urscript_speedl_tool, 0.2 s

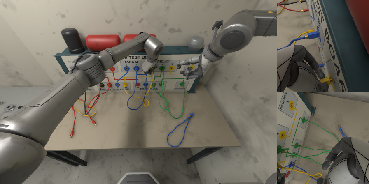R 195 303 422, -71 56 43, 62 79 1, 10, tips 17 32 122, 18 69 123, 7 47 80, -11 43 71. L 102 450 630, 55 71 45, 77 -64 7, 1, tips 18 -39 123, 19 -63 124, 7 -49 68, -11 -47 60. Base. Head -1 47. Camera 704, 0 73 68, 100 0 0

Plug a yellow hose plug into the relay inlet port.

speedl(in_tool([-0.003, -0.002, -0.002, 0.00, 0.00, 0.00]), a=5) # right
rq_move(230) # right
set_thumb([0.000, 0.000, 0.000]) # right
set_index([0.000, 0.000, 0.000]) # right
set_middle([0.000, 0.000, 0.000]) # right
set_ring([0.000, 0.000, 0.000]) # right
speedl(in_tool([-0.001, 0.001, -0.002, 0.00, 0.00, 0.00]), a=5) # left
rq_move(251) # left
set_thumb([-0.001, 0.008, 0.001]) # left
set_index([0.000, 0.000, 0.000]) # left
set_middle([0.000, 0.000, 0.000]) # left
set_ring([0.000, 0.000, 0.000]) # left
set_base([0.000, 0.000, 0.00])
set_head([0.00, 0.00])
